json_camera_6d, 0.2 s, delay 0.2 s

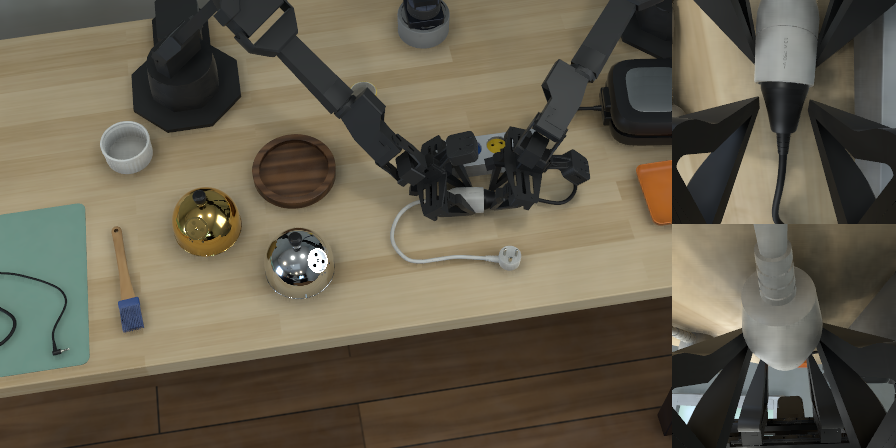R 233 -42 1948, 73 39 56, 2 -83 55, 44. L 278 -48 1939, -30 52 80, 2 -83 55, 40. Camera 2523, -5 -52 -85
{"right": {"position": [0.233, -0.042, 1.948], "rotation": [-0.685, 0.389, 0.615, 0.020, -0.834, 0.551], "gripper": 0.044}, "left": {"position": [0.278, -0.048, 1.939], "rotation": [-0.953, -0.185, -0.240, 0.022, -0.832, 0.554], "gripper": 0.040}}

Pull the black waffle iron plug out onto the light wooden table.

{"right": {"position": [0.234, -0.043, 1.948], "rotation": [-0.684, 0.394, 0.614, 0.017, -0.833, 0.553], "gripper": 0.039}, "left": {"position": [0.269, -0.046, 1.939], "rotation": [-0.957, -0.180, -0.227, 0.025, -0.834, 0.552], "gripper": 0.040}}
